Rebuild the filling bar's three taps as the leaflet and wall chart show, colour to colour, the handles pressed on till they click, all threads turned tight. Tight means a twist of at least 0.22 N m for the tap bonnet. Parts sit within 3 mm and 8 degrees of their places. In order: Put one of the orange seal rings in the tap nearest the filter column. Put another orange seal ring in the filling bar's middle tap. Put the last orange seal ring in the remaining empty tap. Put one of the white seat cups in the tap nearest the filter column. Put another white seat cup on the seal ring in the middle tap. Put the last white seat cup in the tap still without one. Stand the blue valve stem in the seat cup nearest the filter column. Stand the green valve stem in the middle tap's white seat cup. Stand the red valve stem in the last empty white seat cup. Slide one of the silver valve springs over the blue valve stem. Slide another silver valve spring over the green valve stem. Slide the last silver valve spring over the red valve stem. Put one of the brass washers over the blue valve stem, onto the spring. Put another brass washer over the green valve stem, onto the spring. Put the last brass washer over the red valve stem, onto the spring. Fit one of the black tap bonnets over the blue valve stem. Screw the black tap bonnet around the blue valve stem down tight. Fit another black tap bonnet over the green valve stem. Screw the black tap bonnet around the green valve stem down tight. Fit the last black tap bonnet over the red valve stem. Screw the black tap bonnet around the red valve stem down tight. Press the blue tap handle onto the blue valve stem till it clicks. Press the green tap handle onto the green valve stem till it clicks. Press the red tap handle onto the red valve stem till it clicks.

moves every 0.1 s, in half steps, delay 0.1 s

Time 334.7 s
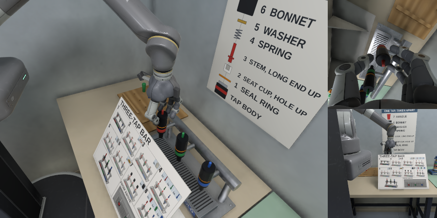C540 R508622385504600506561493579054t500462676i530530677m500539679r470530677e428507423

Rt500501500r500503500
hold
hold
R500500498500468500500r500501500
R502500498500436500500
R504500500500416500500
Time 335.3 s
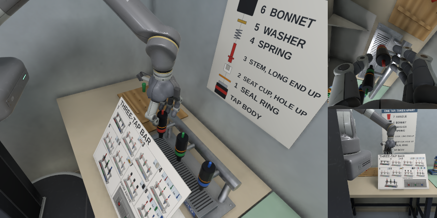C540 R507622384503600506553493585053t500461676i530536678m500537678r470536678e428507422

R504500500500404498500
R502500500500398498500
R502500500500398500500e510504493
R504500500500398500500
R504500502500398500500
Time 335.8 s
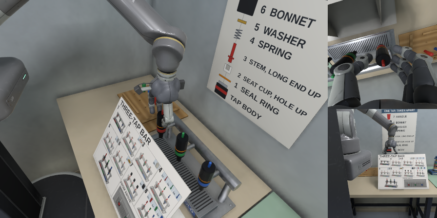C540 R508622384498600506465493593053t500461676i530536678m500537678r470536678e431506418

R502500502500398500500
R500500502500398500500
R500500504500406500500
R500500504500420500500
R500498502500454498500
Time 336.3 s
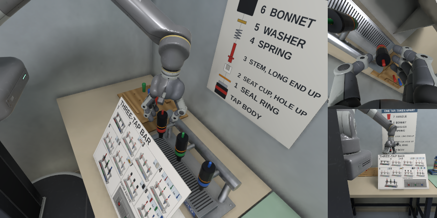C540 R509622385493600502403493523053t500461676i530536678m500537678r470536678e433506416

R500498500500486498500
hold
hold
Rt500504500i500496500m500495500r500496500
Rt500512500i500489500m500488500r500488500
Ri500489500m500488500
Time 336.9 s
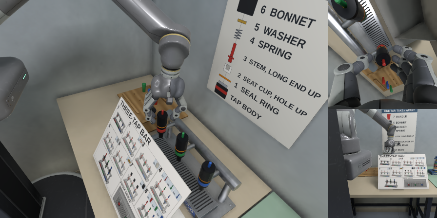C540 R509622385494600500400494503052t500461676i530535678m500536678r470536678e432505416

Rt500512500i500488500m500488500r500488500
Rt500500499i500501500m500498499r500501500
Rt500508497i500500499m500494497r500500499
Rt500516494i500496498m500489496r500496498
Rt500520492i500492497m500486496r500492497
